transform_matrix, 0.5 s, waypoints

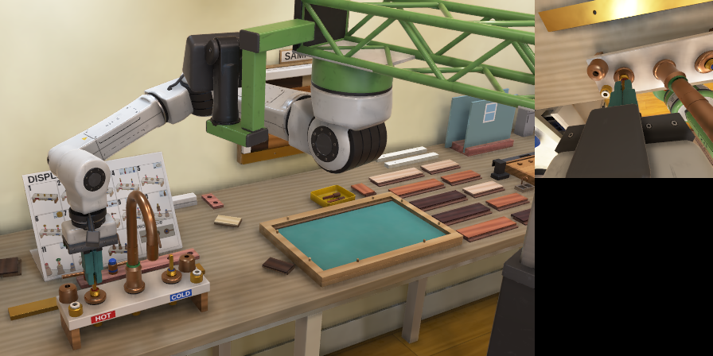R 694 312 923, 0 0 -100, -32 -95 0, 5. Base. Camera -320 948 1670, 60 -68 -41, -74 -67 3
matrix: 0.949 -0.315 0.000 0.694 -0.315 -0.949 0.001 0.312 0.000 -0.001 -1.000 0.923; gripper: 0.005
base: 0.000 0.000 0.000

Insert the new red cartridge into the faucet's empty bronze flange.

matrix: 0.949 -0.314 0.002 0.694 -0.314 -0.949 0.004 0.312 0.000 -0.004 -1.000 0.922; gripper: 0.020
